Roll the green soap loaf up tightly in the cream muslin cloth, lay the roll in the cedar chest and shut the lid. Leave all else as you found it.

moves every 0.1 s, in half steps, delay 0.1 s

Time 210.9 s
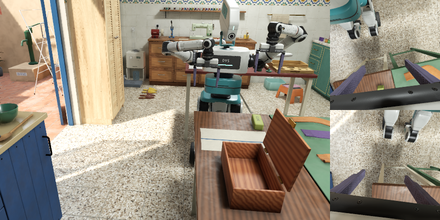C523 R564625640500600500598500483128e504573682 L658600638500600500599500483128e717547682

hold
R500494500 L500494500
R500480500e500482500 L500480500e500482500
R500464500e500464500 L500464500e500464500
R500456500e500456500 L500456500e500456500
R500458500e500458500 L500456500e500458500
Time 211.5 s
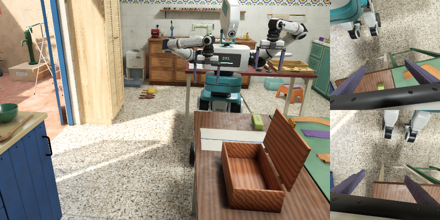C523 R564619640500600500598500483128e504568682 L658595638500600500599500483128e717543682

R500464500e500460500 L500462500e500460500
R500476500e498472499 L500478500e503470499
hold
hold
hold
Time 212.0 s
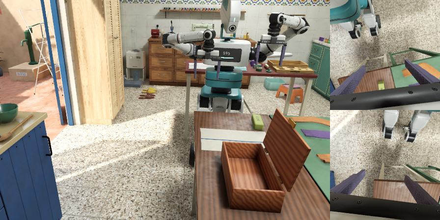C523 R565612640500600500598500483128e504560682 L658588638500600500599500483128e717534682

hold
hold
B500500498
B500500491
B500500481
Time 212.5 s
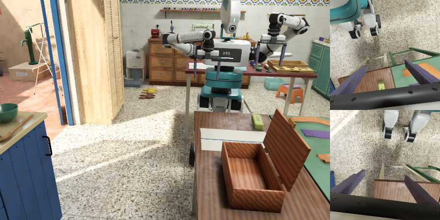C523 R564612640500600500598500482128e504560682 L657588637500600500598500482128e717534682

B500500470
R497500501 B500500460
L498500499 B500500451
B500500443
B500500436
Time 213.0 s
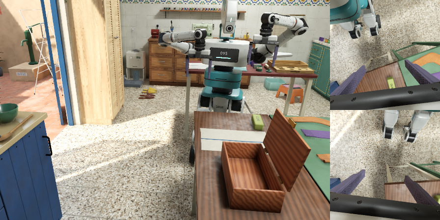C523 R550612649500600500595500468128e497560697 L642588632500600500595500468128e709534669

R499500502 B500500430
L497498501 B500500426
B500500424
B500500423
R500500500 B500500423
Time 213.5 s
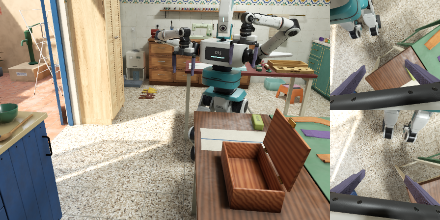C523 R528612670500600500582500443128e490560730 L611588628500600500582500443128e686534646

B500500425
B500500429
B500500434
B500500440
B500500447
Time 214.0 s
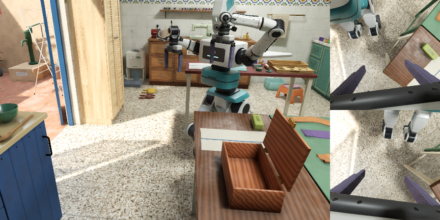C523 R512612696500600500563500423128e493560765 L581588633500600500564500423128e657534630

L503500499 B500500456
R501500498 B500500465
B500500475
B500500486
R501500498 L501500498 B501500496
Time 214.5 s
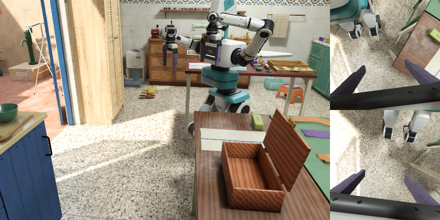C523 R507612711500600500552500415128e498560783 L567588639500600500552500415128e640534624

B505500500
B511500499
B519500497
B526500496
B532500496
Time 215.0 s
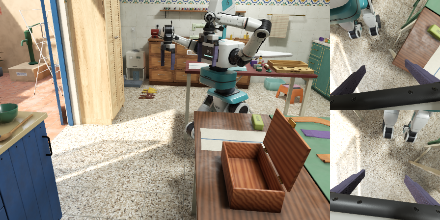C523 R502612708500600500551500414128e495560782 L561588636499600500552500414128e635534621

L500502500 B538500495
B544500494
B549499493
L498500499 B553499493
B557500492
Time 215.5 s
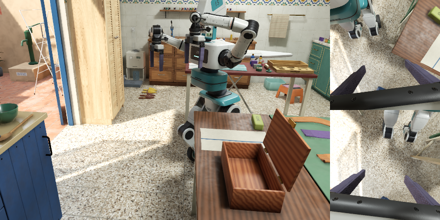C523 R481612698500600500549500413128e477560773 L538588625499600500550500413128e613534610

B561500491
B565499491
B567499491
B569500491
B570500490
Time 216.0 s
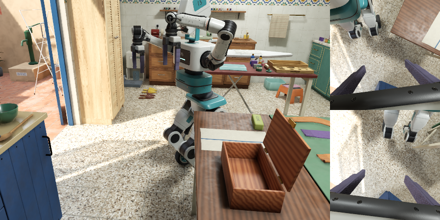C523 R449612685500600500546500411128e448560760 L504588610500600500547500412128e579534592

B571499490
B571499490
B570499491
B568499491
B566500491
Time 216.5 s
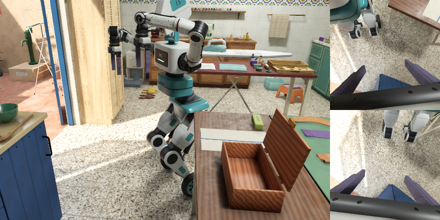C523 R413612671500600500543500410128e415560746 L465588594500600500543500410128e540534574

B564500491
B561500491
B557499492
B552499493
B547500494
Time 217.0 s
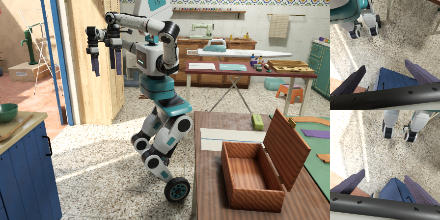C523 R382612661500600500540500408128e385560735 L431588582500600500540500409128e504534559

B541500494
B536500495
B530500496
B523500497
B517500498
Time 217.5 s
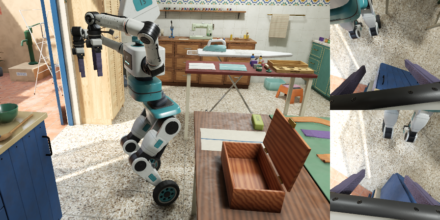C523 R362612655500600500538500408128e366560729 L410588575500600500539500408128e481534550

B510500499
hold
B501500502
B503500506
B505500511
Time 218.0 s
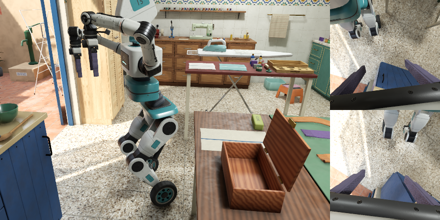C523 R359612653500600500539500408128e362560727 L408588574500600500539500408128e477534548

B507500516
B508500520
B510500524
B512500528
R499500497 B514500532
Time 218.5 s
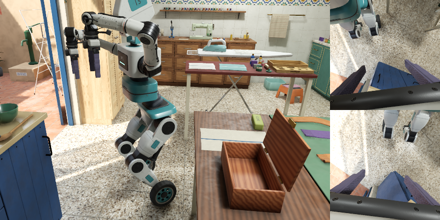C523 R356612644500600500545500411128e355560719 L410588568500600500546500411128e481534547

L501500498 B515501536
B517501540
B518501544
B520501548
B521501552
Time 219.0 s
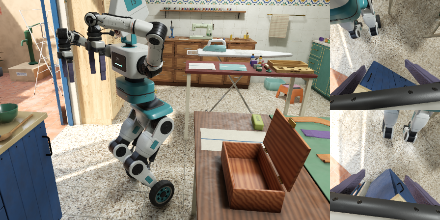C523 R353612622500600500558500419128e340560697 L418588555500600500559500419128e490534546

B523501555
B524501558
B525501561
B526502564
L502500501 B528502567
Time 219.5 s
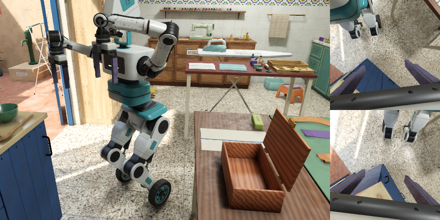C523 R353612591500600500575500434128e325560663 L432588541499600500575500434128e504534548

B529502570
B530502572
B531502574
R503500499 B532502576
B532502578
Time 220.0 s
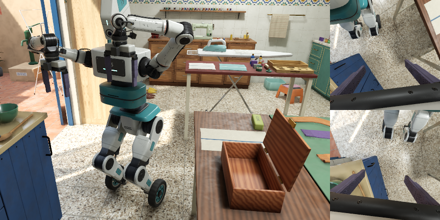C523 R364612554500600500590500457128e317560615 L453588527499600500590500457128e521534553

B533502580
B534503582
B534503583
B534503583
L502500501 B535503584
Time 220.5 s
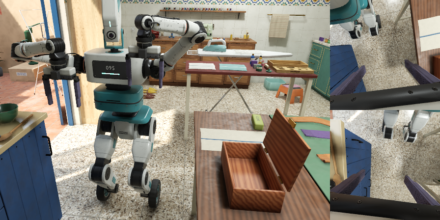C523 R388612517500600500599500487128e324560561 L481588519500600500599500487128e537534565

B535503585
B535502586
B535502586
B535503585
B535503585
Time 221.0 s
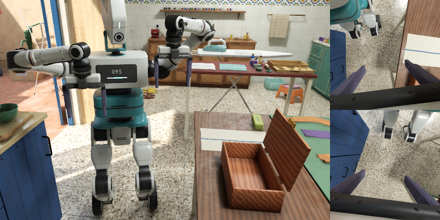C523 R424612489500600500598500520128e349560510 L511588521500600500598500520128e549534583

B535503584
B535503584
B535502583
B534502581
B533502580
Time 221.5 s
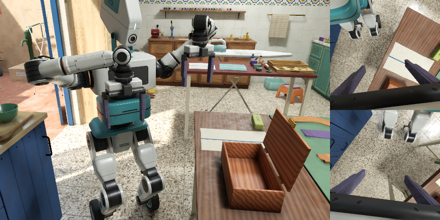C523 R467612473500600500586500550128e389560469 L539588532500600499586500551128e555534603

B532503578
B531503576
R500500500 B531502574
B530502573
B529502570
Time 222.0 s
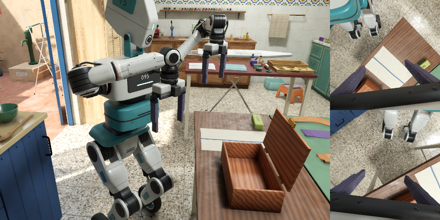C523 R508612472500600500568500574128e436560445 L560588550500600499568500574128e555534622

B528502567
B526501564
B525501561
B524501558
B523501555
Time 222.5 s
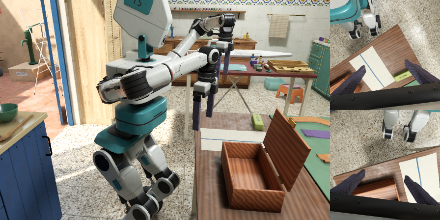C523 R542612481500600500547500588128e479560437 L573588569500600499547500588128e550534638

B521501552
R498500499 B520501548
B518501544
L501500498 B517501540
B515500537
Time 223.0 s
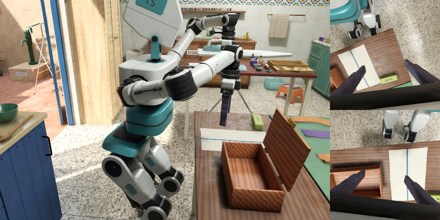C523 R565612492500600500530500595128e513560437 L579588585500600500530500596128e543534648

B513500533
B512500528
B510501524
B508500520
B507500515
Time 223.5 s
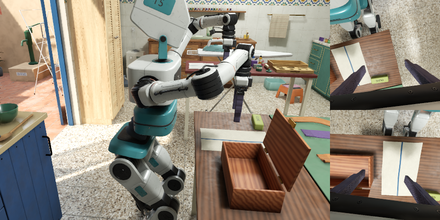C523 R578612502500600500519500598128e534560441 L582588595500600500519500598128e538534654

R499500497 L499500497 B505500511
B503500507
hold
hold
hold
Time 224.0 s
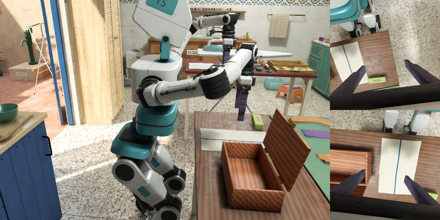C523 R581612504500600500516500599128e540560443 L582588597500600500516500599128e537534656

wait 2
L501500503
L502500510
L502498519501498498500
L502498529499498497500e479502517
L501498540500498496500e470502521
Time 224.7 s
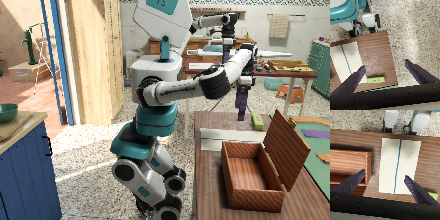C523 R581612504500600500516500599128e540560443 L583588600501600500515500599128e536535657

L502498547500498496500e470508526
L500500555500498496500e467512529
L500504562499498497500e463516531
L496506565499498497500e461520535
L493510567497500496500e458526538
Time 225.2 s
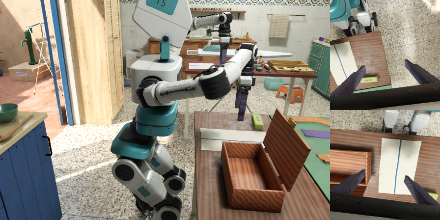C523 R581613504500600500516500599128e540560443 L583588615505600498513501599128e527538664

L488516567496502498500e457534540
L486524567494504499500e460542539
L485532559494506499500e462548538
L482538551494510499500e468552536
L483544541491514500500e473558534
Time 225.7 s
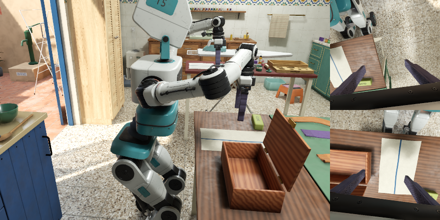C523 R581612504500600500516500599128e540560443 L579595632507599492517507598128e515549676

L484550530490518502500e481564531
L486556516490524502500e492568527
L488558501490528502500e501568522
L492558489491532500500e510568516
L495556478491536500500e519566511
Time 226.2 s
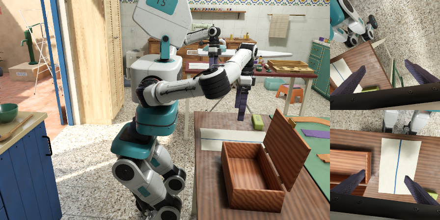C523 R581612504500600500516500599128e540560443 L575609637503598480538517591128e512568684

L496552467492540498500e531564506
L498548457493544497500e539558501
L500542449495546496500e547554493
Re500500500 L501536445498548495500e553546490
L501530445501550494500e557534487
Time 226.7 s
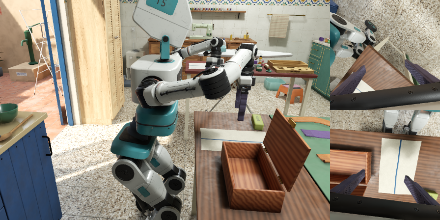C523 R581612504500600500516500599128e540560443 L575623626496597474572521566128e520585685

Re498498499 L503524446503550493500e555522482
L501520450504548491500e553512481
L501514452507546490500e555508477
L500512458509544491500e550500477
L502510463509542491500e547492476
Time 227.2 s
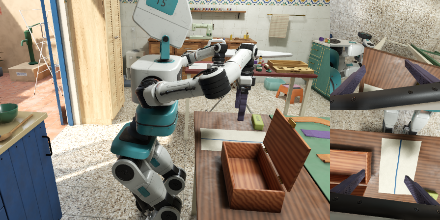C523 R581612504500600500516500599128e540560443 L575628611493598482596512527128e536591680

L501506470509538491500e542492476
Re502504501 L501504474511534492500e537488478
L501502478511530492500e534482480
L501502483510526494500e527484484
Re500500500 L501502487509522495500e520486485
